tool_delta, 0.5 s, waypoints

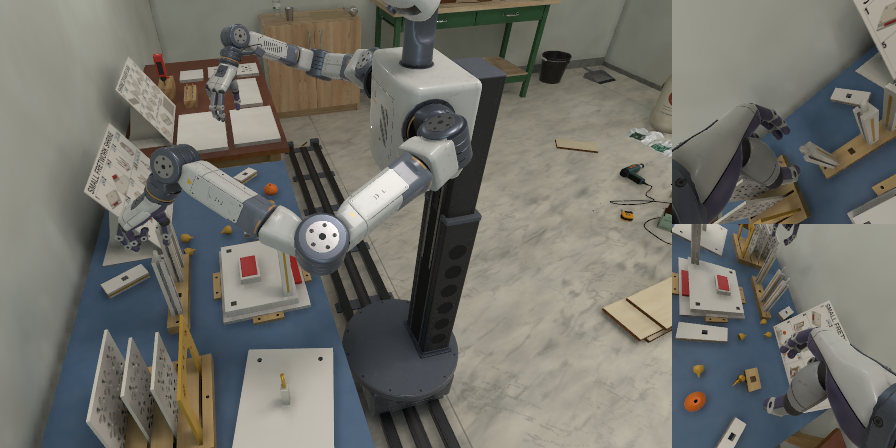R -346 567 1277, 0 100 0, -44 0 -90, 70, tips 16 4 125, 24 90 126, 6 89 125, -10 40 66, -22 39 60. L -416 616 710, 1 100 0, 99 -1 16, 47, tips 15 -16 124, 24 -78 125, 7 -78 126, -10 -40 66, -21 -39 59. Base. Camera 895, -1 63 78, 100 1 0

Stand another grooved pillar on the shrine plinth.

R500500500500500500499t500500500i500500500m500500500r500500499l500500500 L501497527501500490501t500500500i500500500m500500500r500500500l500500500
